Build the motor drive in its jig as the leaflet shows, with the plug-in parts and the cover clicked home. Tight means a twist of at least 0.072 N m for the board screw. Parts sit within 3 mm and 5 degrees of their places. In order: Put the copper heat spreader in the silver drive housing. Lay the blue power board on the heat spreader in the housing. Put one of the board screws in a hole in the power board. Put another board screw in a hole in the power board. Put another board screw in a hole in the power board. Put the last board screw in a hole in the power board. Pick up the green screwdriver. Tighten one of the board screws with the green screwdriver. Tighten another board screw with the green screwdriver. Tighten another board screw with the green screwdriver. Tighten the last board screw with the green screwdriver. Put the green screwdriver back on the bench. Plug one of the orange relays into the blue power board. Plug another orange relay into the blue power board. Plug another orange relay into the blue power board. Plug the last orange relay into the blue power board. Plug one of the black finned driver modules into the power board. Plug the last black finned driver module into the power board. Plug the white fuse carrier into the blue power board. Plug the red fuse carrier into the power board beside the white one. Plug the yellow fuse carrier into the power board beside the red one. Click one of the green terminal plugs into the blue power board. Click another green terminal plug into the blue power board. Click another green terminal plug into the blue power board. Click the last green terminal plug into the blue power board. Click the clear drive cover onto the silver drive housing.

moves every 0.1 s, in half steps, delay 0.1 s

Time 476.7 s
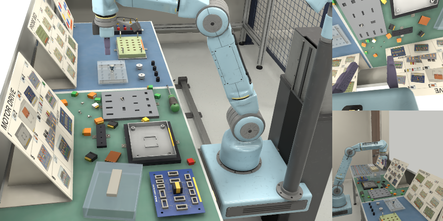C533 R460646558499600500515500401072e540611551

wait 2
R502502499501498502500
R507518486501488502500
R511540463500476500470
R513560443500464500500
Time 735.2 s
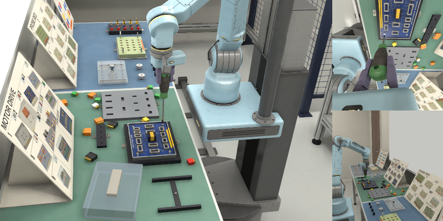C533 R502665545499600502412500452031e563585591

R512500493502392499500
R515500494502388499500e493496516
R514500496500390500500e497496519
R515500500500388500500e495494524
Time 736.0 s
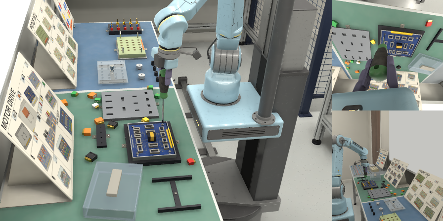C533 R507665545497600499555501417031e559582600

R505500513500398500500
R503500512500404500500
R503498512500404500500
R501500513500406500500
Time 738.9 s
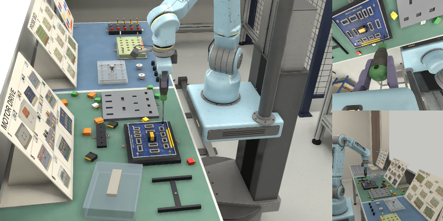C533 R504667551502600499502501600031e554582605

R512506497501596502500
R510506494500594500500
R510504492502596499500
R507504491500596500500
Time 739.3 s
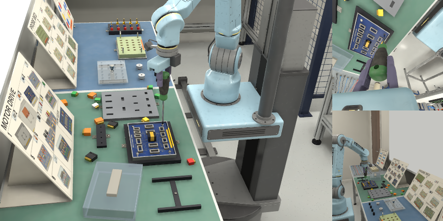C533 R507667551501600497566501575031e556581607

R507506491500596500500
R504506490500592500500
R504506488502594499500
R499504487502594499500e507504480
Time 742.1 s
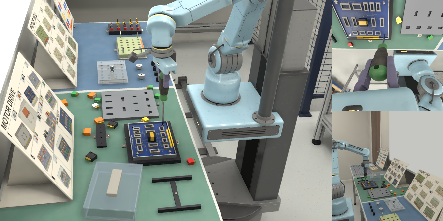C533 R503667551503600500463501593031e576592576

R499496498503494501500
R499488498501486502500
R497488499500472500500
R495494498500456500500
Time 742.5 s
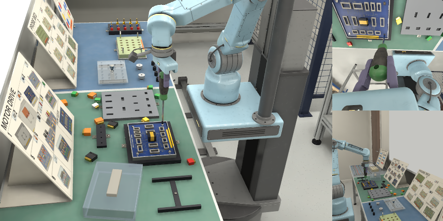C533 R503666551502600500458501591031e576592578

R492500492500430500500
R494498490500408500500
R493498488499396498500
R496500486499396498500
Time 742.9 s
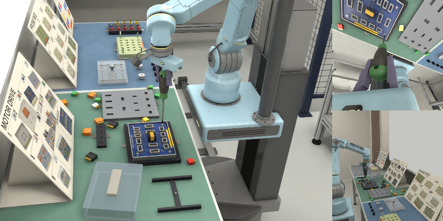C533 R502665550502600501426500567031e570588584

R499500487500396500500
R503498486500394500500
R505498487500396500500
R506500489500398500500
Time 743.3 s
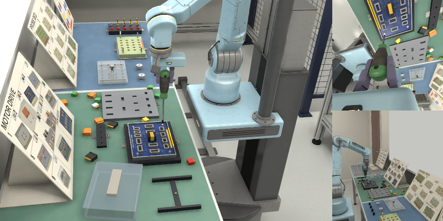C533 R501665547500600502401500483031e563586590

R510500492500398500500
R510500492500398500500
R511500495500398500500
R514500496500394500500e496496517
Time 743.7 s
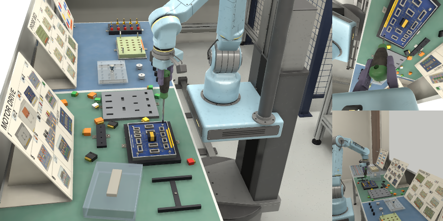C533 R503665545498600502434500424031e560584594

R514498498500396500500
R513500501502396499500
R511500506502396499500
R511500506500396500500
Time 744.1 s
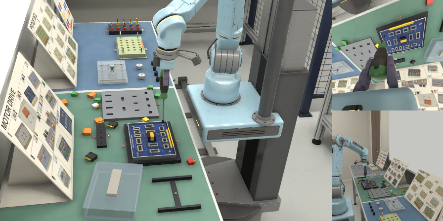C533 R506665544497600500518501402031e559583599

R510498509498398501500
R508498510500398500500
R505500511500402500500
R503500512500404500500
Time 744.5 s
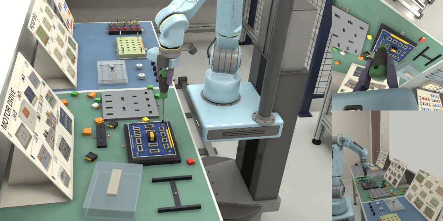C533 R508665546498600498576501435031e558582604

R501500513500406500500
R500500511500404500500
R498500510500414500500
R498498510500432500500
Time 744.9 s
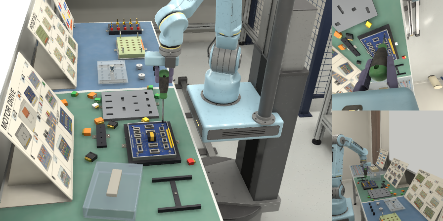C533 R508665548499600497599501512031e557581606

R498500505500456500500
R499500503498480501500
R500502500
R500504500
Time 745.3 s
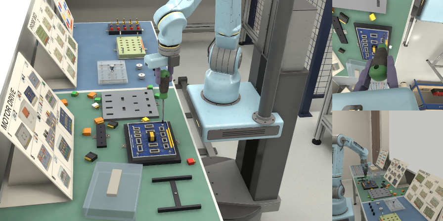C533 R508665550500600497589501546031e556581607

R500508500
R500510500e504502490
R501508497500522500500
R503506492502558499500
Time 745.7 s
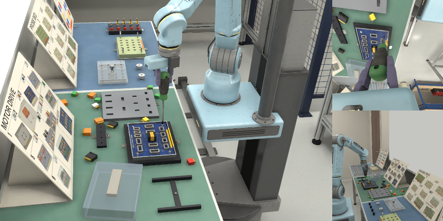C533 R508667550500600497589501546031e557581607

R502504490500584500500
R502506488500594500500
R499506487500598500500
R497504488502598499500
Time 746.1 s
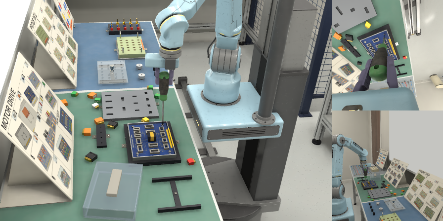C533 R508667548498600497600501492031e558581605

R495504489500598500500
R494506490500598500500
R492506490500600500500e507506471
R488506492500604500500e509508470
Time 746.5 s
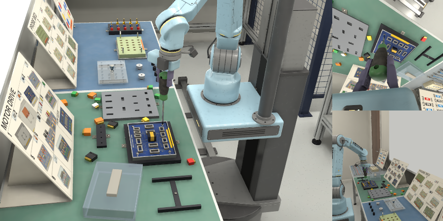C533 R508667545497600498568501426031e558582602

R487506495500608500500e507508471
R486506497499608498500
R487506499500608500500
R491506499500574500500
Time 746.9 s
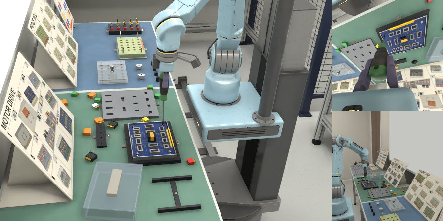C533 R505667544497600500494500400031e560583596

R496506500500532500500
hold
hold
R496504502500530500500
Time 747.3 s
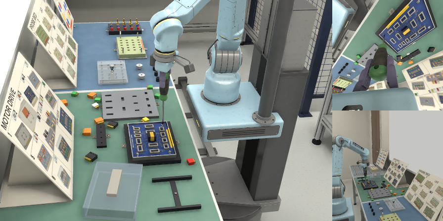C533 R504667544497600501462500407031e560584594

R493504503500560500500
R493504505500570500500
R493504505500566500500e512506482
R495504504500542500500
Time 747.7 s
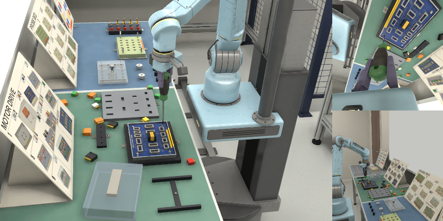C533 R503667544498600502438500421031e561585592

R498504501500516500500
hold
hold
R499504503500522500500
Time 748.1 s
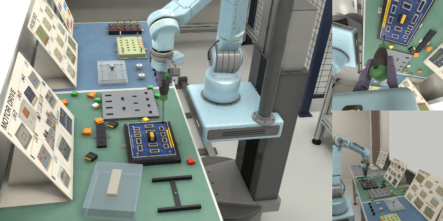C533 R502667545499600502421500438031e562585591

R497504503500538500500
R499506503500528500500
hold
hold
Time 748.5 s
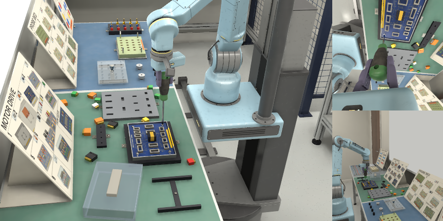C533 R502667546499600502412500452031e563586590

hold
R499504498500494500500
R501500497500486500500
R501488497500486500500
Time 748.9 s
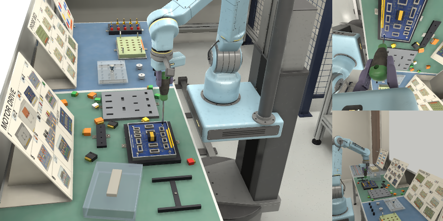C533 R502667546499600502413500451031e563586590

R501476497500480500500
R506476493500448500500
R511486485500414500500
R515494474500400500500
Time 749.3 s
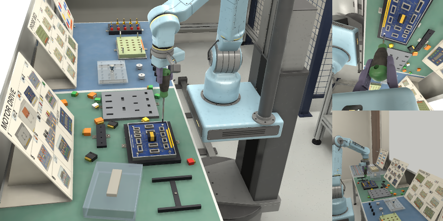C533 R502663545498600502427500432031e562584593

R517498467500396500500
R519500466500396500500
R517500469500396500500e497502493
R517500469500396500500e497504493
